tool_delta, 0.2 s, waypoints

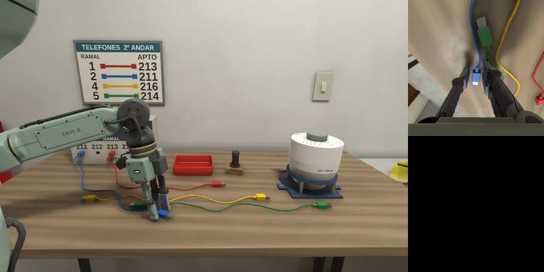R -116 340 478, 16 99 -5, 31 0 95, 26. Base. Camera 362, 0 29 96, 100 -1 0

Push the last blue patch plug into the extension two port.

R500500501500500499474 B500500500
